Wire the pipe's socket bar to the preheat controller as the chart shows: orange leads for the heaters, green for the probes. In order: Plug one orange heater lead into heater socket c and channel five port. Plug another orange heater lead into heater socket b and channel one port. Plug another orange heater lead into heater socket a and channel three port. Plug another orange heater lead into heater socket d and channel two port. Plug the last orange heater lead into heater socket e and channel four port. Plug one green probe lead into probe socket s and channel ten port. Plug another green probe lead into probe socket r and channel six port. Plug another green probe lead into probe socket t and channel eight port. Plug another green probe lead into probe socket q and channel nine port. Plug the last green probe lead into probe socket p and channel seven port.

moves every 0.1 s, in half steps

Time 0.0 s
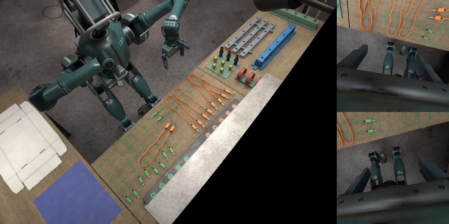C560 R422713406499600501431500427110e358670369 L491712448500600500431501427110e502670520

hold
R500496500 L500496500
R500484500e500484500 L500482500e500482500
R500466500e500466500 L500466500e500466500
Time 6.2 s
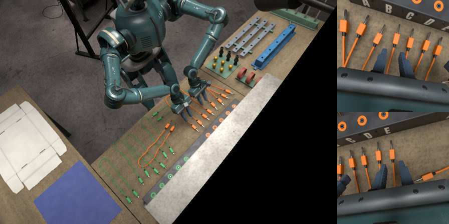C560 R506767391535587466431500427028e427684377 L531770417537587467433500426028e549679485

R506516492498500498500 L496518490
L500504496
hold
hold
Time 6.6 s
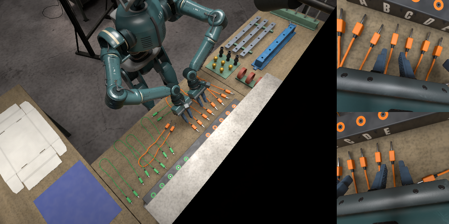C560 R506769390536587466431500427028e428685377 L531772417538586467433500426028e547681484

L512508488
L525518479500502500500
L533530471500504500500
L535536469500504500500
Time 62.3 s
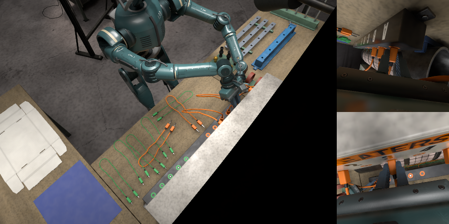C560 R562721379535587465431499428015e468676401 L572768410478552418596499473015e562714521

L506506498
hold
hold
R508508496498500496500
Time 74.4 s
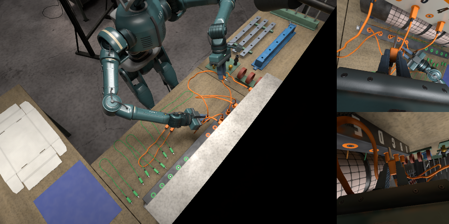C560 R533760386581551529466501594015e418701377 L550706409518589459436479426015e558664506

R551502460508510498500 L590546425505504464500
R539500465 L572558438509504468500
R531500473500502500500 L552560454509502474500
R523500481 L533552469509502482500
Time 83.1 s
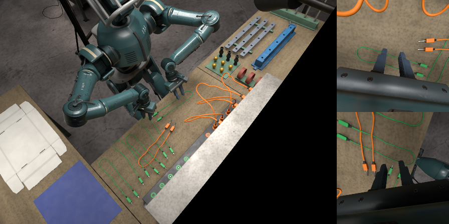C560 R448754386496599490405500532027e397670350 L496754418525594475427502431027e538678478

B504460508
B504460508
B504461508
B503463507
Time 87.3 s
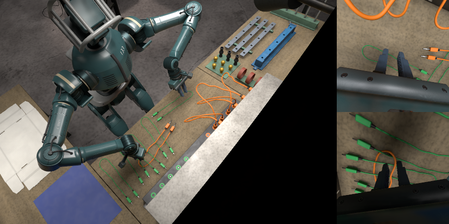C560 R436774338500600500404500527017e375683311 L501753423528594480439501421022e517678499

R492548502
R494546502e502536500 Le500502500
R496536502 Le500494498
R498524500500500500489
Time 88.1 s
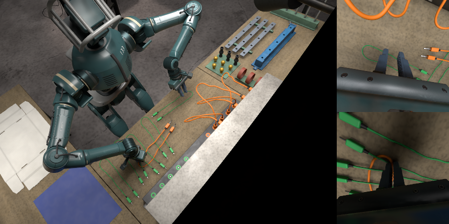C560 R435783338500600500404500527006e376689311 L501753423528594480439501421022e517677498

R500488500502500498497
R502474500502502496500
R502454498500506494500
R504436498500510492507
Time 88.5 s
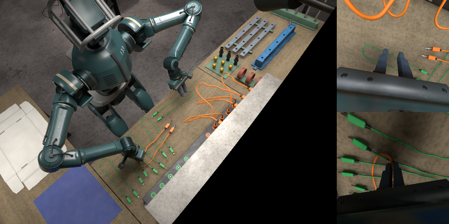C560 R435778338502600501404502529005e373687311 L501753423528594480439501421022e518677498

R504418498502514488500
R506400498503520484500
R506384498505528480500
R510368496509536476500
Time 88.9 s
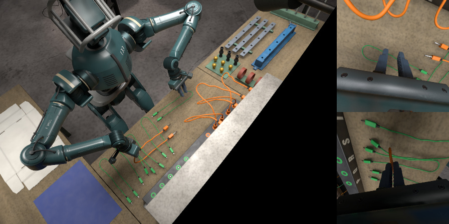C560 R436755337516599502412513545005e361682312 L501753423528594480439501421022e517677498

R510364496513544472500e427474520
R510360496517554471500
R508364498525562471500
R510366496531568469500
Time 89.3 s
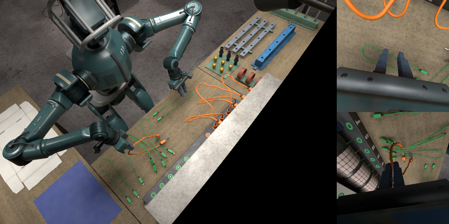C560 R438726337537593505441520578005e346678316 L501753423528594480439501421022e517677498

R510368496537574469500
R508370496543576471500
R506382498547572476500
R506402498545562479500
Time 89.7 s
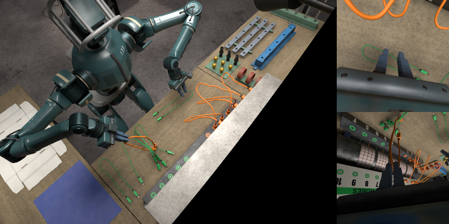C560 R440701336556582506491498600005e338678320 L501753423528594480439501421022e517677498

R506420498541552483500
R504436498536542487500
R502452498528532491500
R502466500520524493500
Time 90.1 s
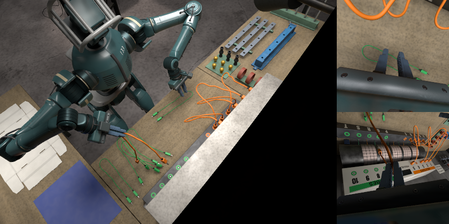C560 R441688336565576508518475595005e337678320 L501753423528594480439501421022e518677498

R502482500510512496500
hold
hold
hold
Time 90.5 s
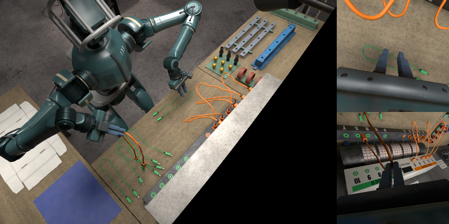C560 R441687336566575508521472594005e337677321 L501753423528594480439501421022e517677498

hold
hold
hold
hold
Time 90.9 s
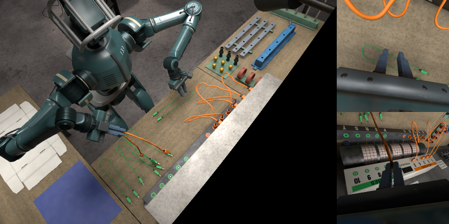C560 R441687336566575508521472594005e337677320 L501753423528594480439501421022e517677498

hold
hold
hold
hold
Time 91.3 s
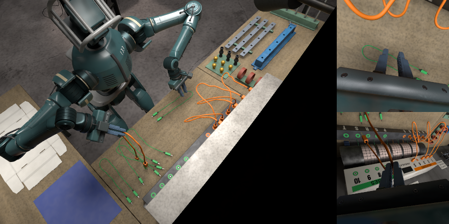C560 R441687336566575508521472594005e337677320 L501753423528594480439501421022e517677498

R490502490
R481506479
R467514467
R459518459
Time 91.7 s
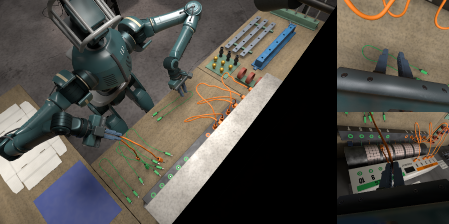C560 R436689331566575508521472594005e334680322 L501753423528594480439501421022e517677498

R454520452
R454520450
R455516455
R457512457
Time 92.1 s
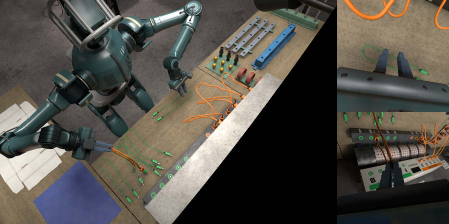C560 R427693321566575508521472594005e326686327 L501753423528594480439501421022e517677498

R467506465e481520515
R479502477e492516508
R488500490
hold
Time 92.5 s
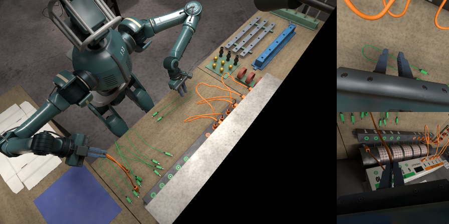C560 R423693317566575508521472594005e323689329 L501753423528594480439501421022e517678499

hold
hold
hold
hold
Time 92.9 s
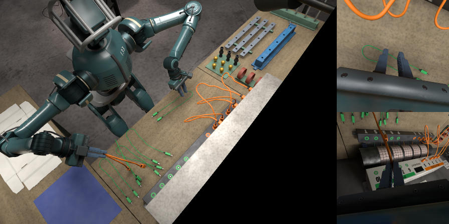C560 R423693317566575508521472594005e323689329 L501753423528594480439501421022e517678499

hold
hold
hold
hold
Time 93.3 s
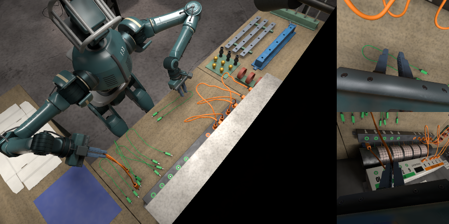C560 R423693317566575508521472594005e323689329 L501753423528594480439501421022e517678499

hold
R506512504
R512526512
R519532525
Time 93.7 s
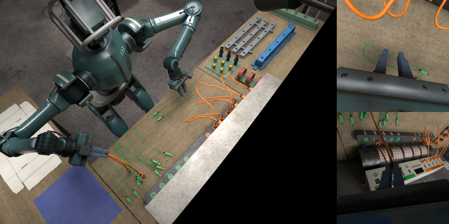C560 R424697318566575508521472594005e323690329 L501753423528594480439501421022e517678499

R525532535
R531530541
R535528543
R535526545
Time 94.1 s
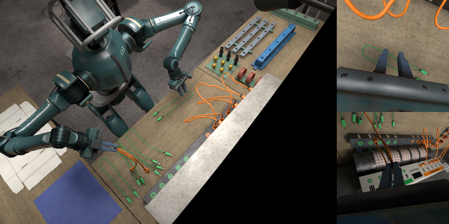C560 R431703327566575508521472594005e324689329 L501753423528594480439501421022e517678499

R533524543500500498500
R525518535
R517514527
R510508514
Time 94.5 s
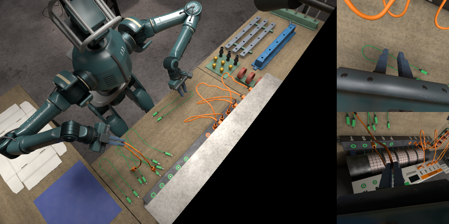C560 R435707334566575508521472594005e327687326 L501753423528594480439501421022e517678499

hold
hold
hold
hold
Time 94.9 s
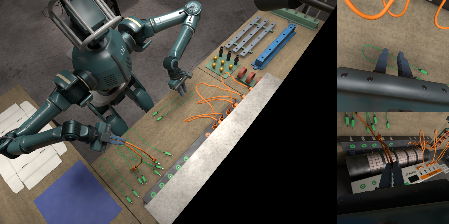C560 R435707334566575508521472594005e327687326 L501753423528594480439501421022e517678499

hold
hold
hold
hold
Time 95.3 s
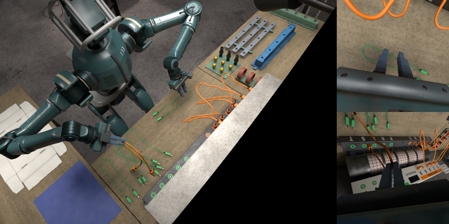C560 R435707334566575508521472594005e327687326 L501753423528594480439501421022e517678499

hold
hold
hold
R500498498 L500500500500500500505
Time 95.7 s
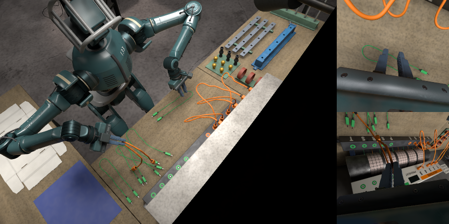C560 R435707334566575508521472594005e327687326 L501753423528594480439501421022e517678499

R496488494
R490474490
R484460485
R483450483
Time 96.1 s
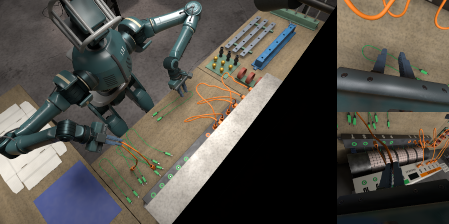C560 R434702332566575508521472594005e327687326 L501753423528594480439501421027e517678499

R485446481
R489446484
R498446488
R510450494
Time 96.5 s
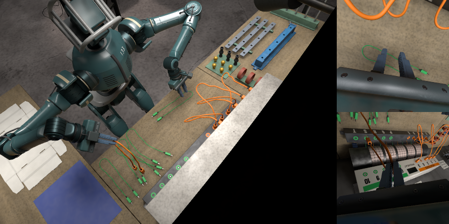C560 R431691329566575508521472594005e329685325 L501753423528594480439501421027e517678499

R528462507
R545474517500500502500
R565486528
R579498535502500500500
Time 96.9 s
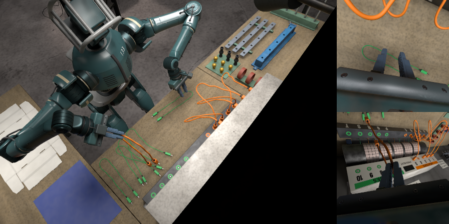C560 R442685333565575508521472594005e338679320 L501753423528594480439501421027e517678499

R593506543502500500500e579452475
R603506547502500500500
R606504551502500500500
R604510551502498502500
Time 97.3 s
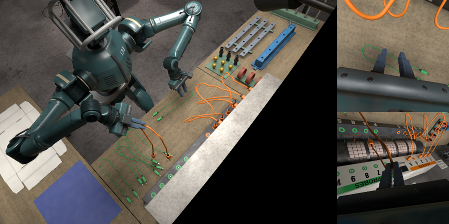C560 R463686343564576510521470593005e357669315 L501753423528594480439501421027e517678499

R594518549
R583530547502500500500
R563544546502500500500
R544556547502498502500e556496504
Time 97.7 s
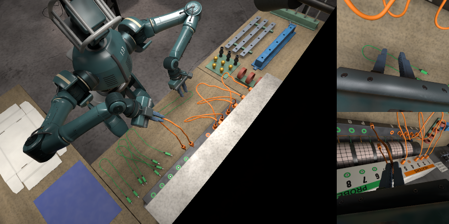C560 R479694353563577511521470593005e376665315 L501753423528594480439501421027e517678499

R526570551504498504500e544500503
R506580552506498508500
R484594554506498512500
R468600557506496514500
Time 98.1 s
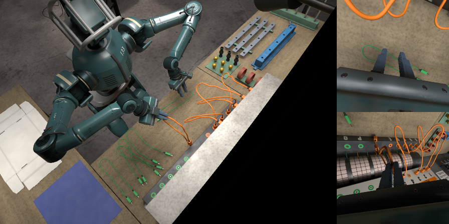C560 R479711364557581515522468592005e384666315 L501753423528594480439501421027e517678499

R456602563507496516500
R448600568507496520500
R446594570505496522500e536516503
R444592572505496526500e548514508
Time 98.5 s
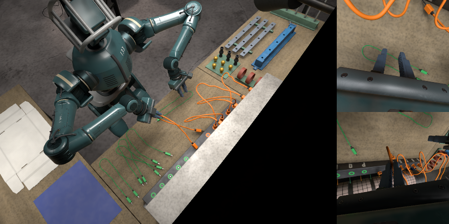C560 R468732379544587520524467591005e389672315 L501753423528594480439501421027e517678499

R441594576503496528500e560520510
R442592574503496528500e569528518
R446592570499498530500
R448596568497498530500
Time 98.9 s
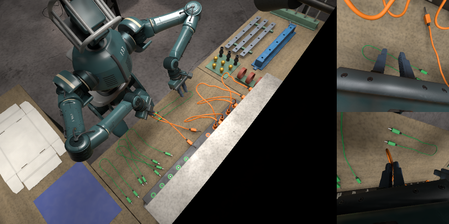C560 R456751394525595521528472592005e404677318 L501753423528594480439501421027e517678499

R454596563497498530500
R458596559495496530500
R466588549495498526500e571548546
R475576539495498522500e557544544
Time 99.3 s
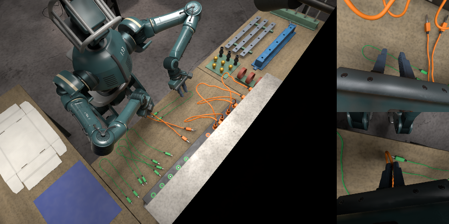C560 R448770405505598518531481593005e420688327 L501753423528594480439501421027e517678499

R481566531495498518500
R485552524497498516500
R491538516498500510500
R496524510498500506522
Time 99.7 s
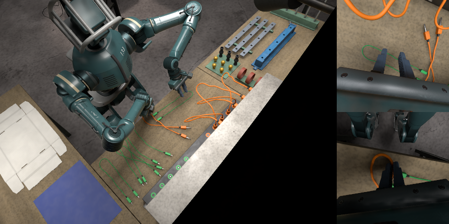C560 R445780410496599516532487594006e427696334 L501753423528594480439501421027e517678499

R498512504
R500504500500500502500
hold
R500496500
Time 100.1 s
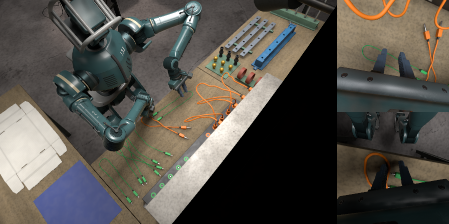C560 R445781410494599515532487594027e428697335 L501753423528594480439501421027e517678499

R500476500
R500458498500498500500
R502466490498488500500 L498502496
R503484480496476498500 L496508492502502502500
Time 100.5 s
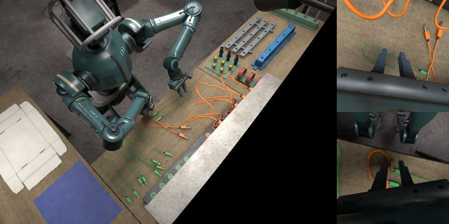C560 R445775409494599514527488596027e427693334 L501753423528594480439501421027e517678498

R505492464492456498500 L494514488504502504500
R505492454490444496500e496462494 L493516484504502504500
R503494466494460498500 L492510488
R500498486498484500500 L496504496
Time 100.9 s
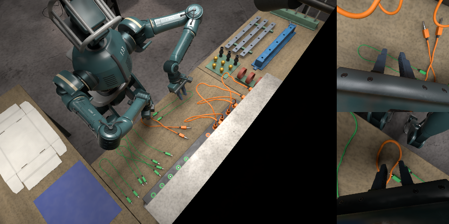C560 R446773402493599508498492600027e426688333 L500755420525595482438501421027e519678493

hold
hold
hold
hold
R505496474496466498500 L494512486502502504500
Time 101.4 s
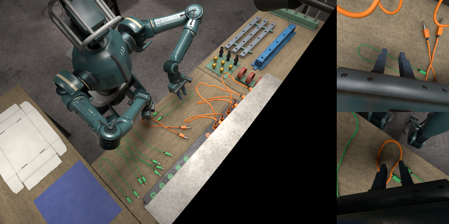C560 R446774401493599508497492600027e426688333 L500756421525595481438501421027e519678493

R510492448492432498500 L489524472504502506500
R512492434490414498500 L485532458504504504500
R512492436490414498500 L484532451502504502500
R514492438488414496500 L484530445500504500500
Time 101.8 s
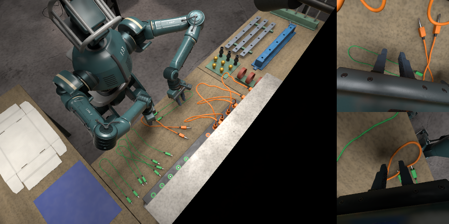C560 R448772390494600498446498584027e424682330 L498761413522596483436501423027e520681483

R516494442488416496500e486464492 L484528443498504498500
R518494443488414496500e488464498 L484528441494504496500
R520494443486414498500 L484524439492506494500
R520494445484416497500 L486520442490504492500
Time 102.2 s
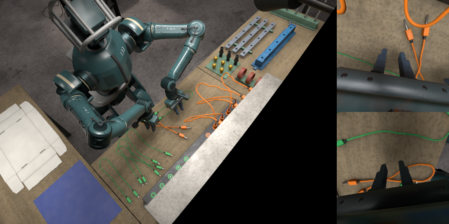C560 R452771378502599488408506538027e421675329 L495767401524595480434501425027e520685469

R524494445482416497500 L488516442490504490500
R526496447478418495500 L490514446488504490500
R528496447474418495500e486490494 L492512450488504490500
R528496449470422495500e477516479 L493508458490502490500
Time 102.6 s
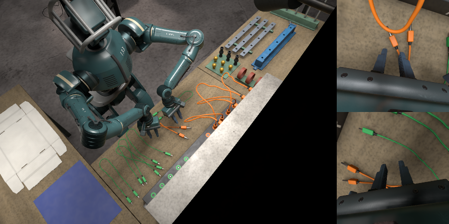C560 R458770367515596478403511478027e418671328 L493770389531591472432500427027e517690459

R530496451468426495500e469534471 L493508464492502490500
R527498459470436497500e475532477 L495506470492502492500
R523498467472450497500e481524483 L495504476494502494500
R519498477478464495500e488516492 L497502482496500496500
